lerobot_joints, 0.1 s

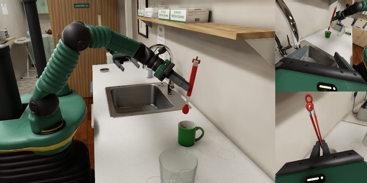R joints 39 33 68 103 -95 63 -71, 648 -224 1178, 70 -45 -55, -60 -79 -12, 11. L joints 52 35 9 91 55 89 52, 497 321 1136, 38 -83 -40, -91 -42 1, 110. Torso joints 659. Base. Camera 273 -1043 1499, 18 92 -36, 98 -20 -3
{"right_j1.pos": 38.6, "right_j2.pos": 32.5, "right_j3.pos": 68.0, "right_j4.pos": 102.7, "right_j5.pos": -95.3, "right_j6.pos": 63.3, "right_j7.pos": -71.5, "right_grip.pos": 10, "left_j1.pos": 52.2, "left_j2.pos": 34.8, "left_j3.pos": 9.3, "left_j4.pos": 91.0, "left_j5.pos": 54.9, "left_j6.pos": 88.6, "left_j7.pos": 52.3, "left_grip.pos": 100, "t1.pos": 659.4, "forward.pos": 0.0, "left.pos": 0.0, "turn_left.pos": 0.0}

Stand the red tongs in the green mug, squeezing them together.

{"right_j1.pos": 41.8, "right_j2.pos": 28.5, "right_j3.pos": 66.8, "right_j4.pos": 109.7, "right_j5.pos": -102.9, "right_j6.pos": 60.0, "right_j7.pos": -69.2, "right_grip.pos": 7, "left_j1.pos": 52.1, "left_j2.pos": 34.8, "left_j3.pos": 9.3, "left_j4.pos": 91.1, "left_j5.pos": 54.9, "left_j6.pos": 88.5, "left_j7.pos": 52.3, "left_grip.pos": 100, "t1.pos": 659.4, "forward.pos": 0.1, "left.pos": 0.2, "turn_left.pos": 0.0}
